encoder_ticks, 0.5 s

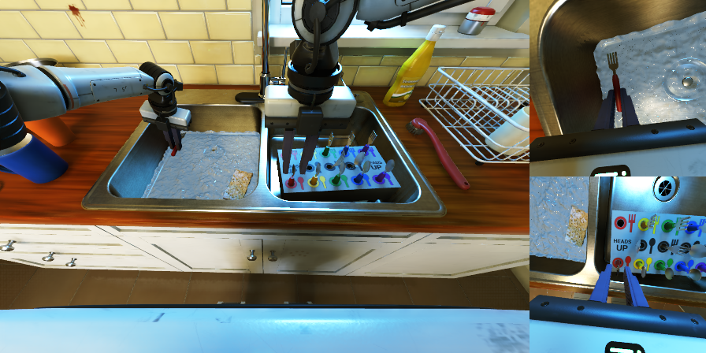R joints 134 17 -123 104 -50 68 -112, 401 -65 195, 0 0 -100, -3 -100 0, 26. L joints 96 26 -119 54 -85 72 24, 640 332 40, 12 24 -96, -4 -97 -24, 12. Torso joints 301. Base. Head 0 52. Camera 146 0 489, 61 0 -79, 0 -100 0
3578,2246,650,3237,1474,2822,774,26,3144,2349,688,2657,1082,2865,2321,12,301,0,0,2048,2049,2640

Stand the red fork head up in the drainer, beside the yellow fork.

3587,2310,694,3168,1543,2876,697,26,3308,2570,722,3073,986,2746,2252,0,301,0,0,2048,2049,2640
